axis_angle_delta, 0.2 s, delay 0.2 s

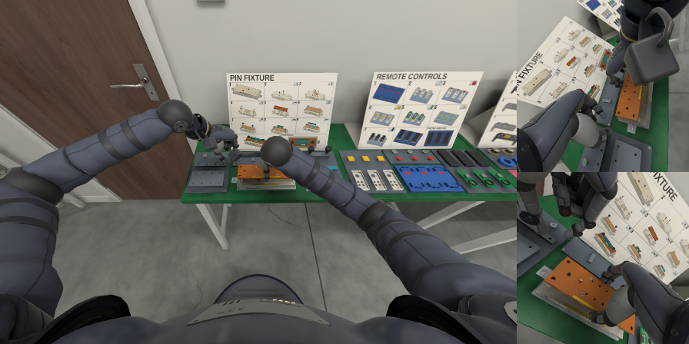R 514 -28 862, -1 -2 -100, 100 2 -1, 55, tips 15 10 125, 23 79 125, 6 79 125, -10 42 56, -22 42 51. L 526 101 921, 0 0 -100, -68 73 0, 9, tips 15 -30 124, 15 -64 125, 7 -43 74, -10 -40 66, -21 -39 59. Base. Head 0 52. Camera 126 0 1347, 62 0 -79, 0 -100 0

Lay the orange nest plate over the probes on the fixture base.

right position: 0.0 0.0 -0.7; rotation: 0.64 -0.02 -0.77 0.1; gripper: 4.0; thumb: 0.1 2.3 -0.3; index: -0.1 -1.2 -0.1; middle: 0.0 -1.1 -0.2; ring: 0.0 -0.1 0.1; little: 0.0 0.0 0.0
left position: 0.0 0.0 0.0; gripper: 0.9; thumb: 0.0 0.0 0.0; index: 0.0 0.0 0.0; middle: 0.0 0.0 0.0; ring: 0.0 0.0 0.0; little: 0.0 -0.1 -0.1
base: 0.0 0.0 0.0
head: -0.1 0.0
